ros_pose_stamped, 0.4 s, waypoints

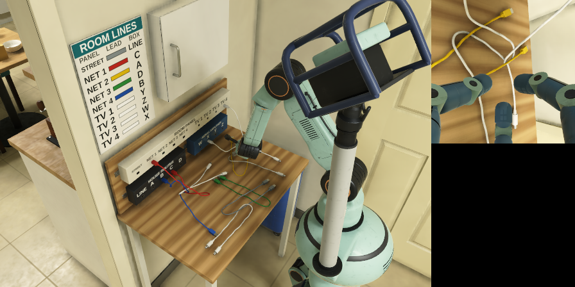R 453 -144 141, 45 -62 -64, -50 -77 39, 26, tips 0 -21 147, 18 10 147, -18 11 147. Base. Camera -186 913 1200, 46 -61 -64, -80 -60 -1
pose: {position: {x: 0.4525, y: -0.1440, z: 0.1407}, orientation: {x: 0.888, y: -0.181, z: 0.312, w: 0.285}}
gripper: {position: 0.0256}
thumb: {thumb_x: 0.0000, thumb_y: -0.0210, thumb_z: 0.1469}
index: {index_x: 0.0178, index_y: 0.0103, index_z: 0.1469}
middle: {middle_x: -0.0179, middle_y: 0.0108, middle_z: 0.1468}
base: {forward: 0.0000, left: 0.0000, turn_left: 0.000}

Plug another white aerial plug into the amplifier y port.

pose: {position: {x: 0.5201, y: -0.0001, z: 0.1305}, orientation: {x: 0.862, y: -0.234, z: 0.331, w: 0.304}}
gripper: {position: 0.0257}
thumb: {thumb_x: 0.0000, thumb_y: -0.0205, thumb_z: 0.1469}
index: {index_x: 0.0186, index_y: 0.0104, index_z: 0.1471}
middle: {middle_x: -0.0175, middle_y: 0.0103, middle_z: 0.1472}
base: {forward: 0.0002, left: 0.0000, turn_left: 0.000}
